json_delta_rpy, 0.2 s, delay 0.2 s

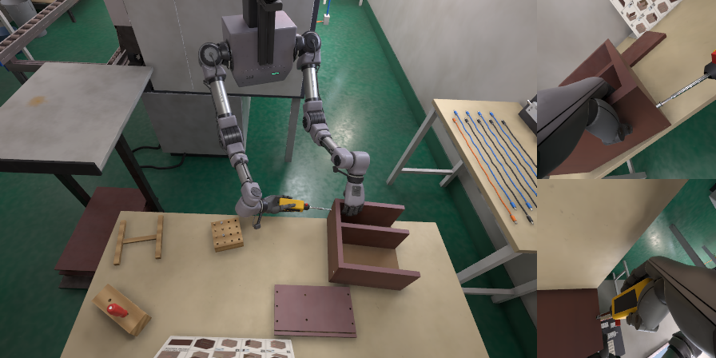R 618 -23 842, 36 93 3, -57 24 -78, 31, tips -6 24 120, 22 65 124, 5 75 125, -14 80 122, -32 67 109. L 695 183 868, 2 1 -100, -92 39 -1, 11, tips 9 -35 123, 22 -61 125, 5 -61 126, -12 -62 122, -31 -62 110. Base. Camera 1161 -343 1855, -57 21 -79, 30 95 3

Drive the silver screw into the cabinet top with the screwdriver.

{"right": {"position": {"x": 0.0, "y": 0.4, "z": 0.1}, "grip": 0.17}, "left": {"grip": 0.00}}
